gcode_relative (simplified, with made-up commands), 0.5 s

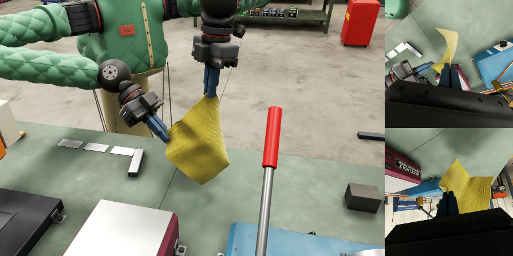R 875 -232 179, 72 32 -62, -46 88 -8, 2. L 934 -138 307, 2 -13 -99, 100 4 2, 2. Camera 1492 -519 636, -72 43 -54, 52 85 -2

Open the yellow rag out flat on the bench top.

T1 G91 G1 X-5.7 Y-24.8 Z21.2 A-12.6 B9.1 C0.4 S0.0
T2 G91 G1 X16.2 Y-11.9 Z-15.3 A-10.4 B-4.0 C-15.4 S0.0
